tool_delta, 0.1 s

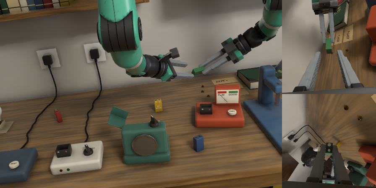R 185 405 988, -86 51 7, 30 61 -74, 16. L 117 387 946, 69 40 61, 29 61 -73, 40. Base. Camera 522, -5 44 90, 99 12 0

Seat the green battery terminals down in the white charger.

R500500500500500500484 L497500527499500500500 B500500500
